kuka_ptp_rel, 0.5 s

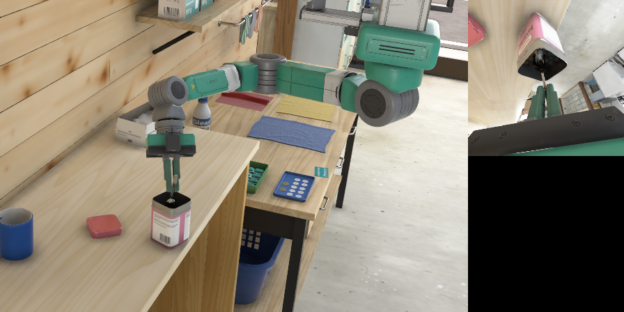R joints 31 84 -88 96 -65 71 -58, 444 261 154, -27 53 -80, -89 -46 0, 6. Torso joints 407. Base. Camera 26 1631 919, 18 -89 -43, -97 -24 9

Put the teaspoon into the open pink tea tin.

PTP_REL {A1 0.33, A2 -4.21, A3 -3.99, A4 -1.72, A5 -3.31, A6 -2.53, A7 -3.43}
GRIP(0.0)
